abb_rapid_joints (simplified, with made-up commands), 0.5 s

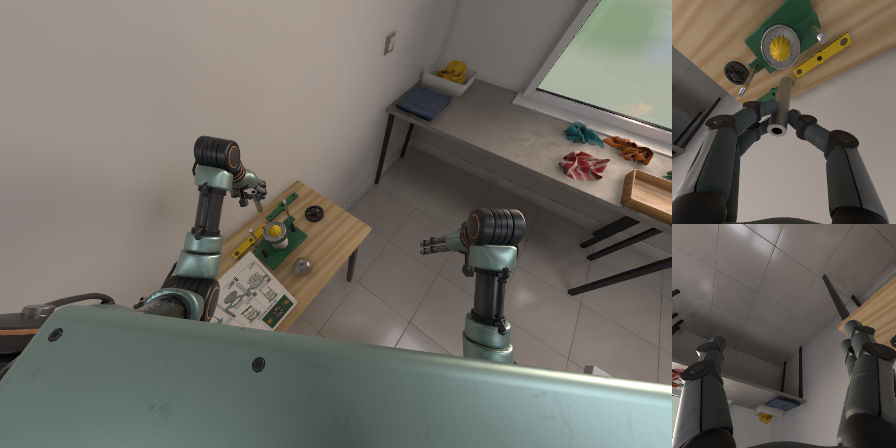R joints 0 7 127 0 -110 -89, 437 -283 313, 27 -11 -96, 1 99 -12, 126, tips 0 -75 146, 12 74 147, -12 74 147. L joints 18 16 105 12 -107 -67, 544 327 334, 28 7 -96, -35 94 -3, 8, tips 0 11 145, 12 -14 146, -12 -16 146. Torso joints 945. Base. Camera 122 9 892, 53 6 -85, 12 -99 0
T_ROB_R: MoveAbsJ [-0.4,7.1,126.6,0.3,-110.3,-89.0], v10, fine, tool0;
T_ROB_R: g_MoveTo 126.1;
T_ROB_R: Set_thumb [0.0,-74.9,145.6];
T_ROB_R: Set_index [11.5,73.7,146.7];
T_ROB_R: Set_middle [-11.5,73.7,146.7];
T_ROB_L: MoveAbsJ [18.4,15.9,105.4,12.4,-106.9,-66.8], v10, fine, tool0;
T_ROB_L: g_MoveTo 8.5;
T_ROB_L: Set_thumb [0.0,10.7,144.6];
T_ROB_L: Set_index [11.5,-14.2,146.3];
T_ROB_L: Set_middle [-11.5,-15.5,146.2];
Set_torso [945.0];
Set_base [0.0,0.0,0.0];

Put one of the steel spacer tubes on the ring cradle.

T_ROB_R: MoveAbsJ [-0.5,7.1,126.9,0.3,-110.4,-89.0], v10, fine, tool0;
T_ROB_R: Set_index [11.5,73.6,146.8];
T_ROB_R: Set_middle [-11.5,73.6,146.8];
T_ROB_L: MoveAbsJ [28.5,5.0,92.5,6.0,-104.5,-83.9], v200, fine, tool0;
T_ROB_L: g_MoveTo 0.0;
T_ROB_L: Set_thumb [0.0,-2.3,139.6];
T_ROB_L: Set_index [11.5,-3.9,142.3];
T_ROB_L: Set_middle [-11.5,-2.6,141.2];
Set_base [0.1,0.0,0.0];
